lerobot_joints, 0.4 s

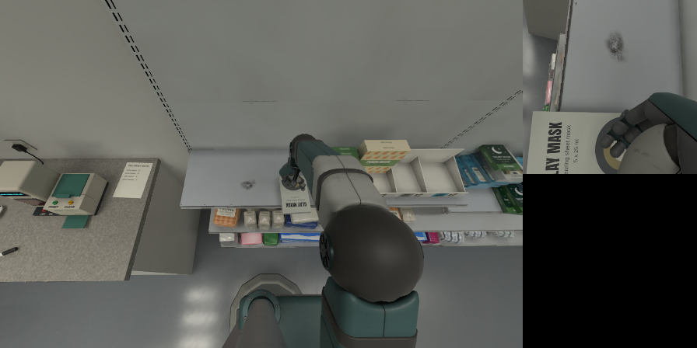R joints -90 45 87 42 -52, 74 549 208, 47 -28 -83, -63 55 -54, 35, tips 15 21 124, 21 72 125, 4 72 125. Torso joints 938. Base. Head 90 62. Camera -60 237 890, 0 47 -88, 100 0 0
{"j1.pos": -90.3, "j2.pos": 45.1, "j3.pos": 86.7, "j4.pos": 41.9, "j5.pos": -51.8, "grip.pos": 37, "thumb_x.pos": 15.0, "thumb_y.pos": 21.5, "thumb_z.pos": 123.9, "index_x.pos": 21.2, "index_y.pos": 71.7, "index_z.pos": 125.5, "middle_x.pos": 3.8, "middle_y.pos": 71.9, "middle_z.pos": 125.3, "t1.pos": 937.5, "forward.pos": 0.0, "left.pos": 0.0, "turn_left.pos": 0.0, "pan.pos": 89.9, "tilt.pos": 62.0}

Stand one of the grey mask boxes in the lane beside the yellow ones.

{"j1.pos": -91.7, "j2.pos": 35.9, "j3.pos": 106.4, "j4.pos": 25.2, "j5.pos": -83.6, "grip.pos": 37, "thumb_x.pos": 15.2, "thumb_y.pos": 21.0, "thumb_z.pos": 123.7, "index_x.pos": 21.2, "index_y.pos": 72.4, "index_z.pos": 125.5, "middle_x.pos": 3.8, "middle_y.pos": 71.7, "middle_z.pos": 125.2, "t1.pos": 937.5, "forward.pos": -0.1, "left.pos": 0.0, "turn_left.pos": 0.0, "pan.pos": 89.8, "tilt.pos": 61.9}
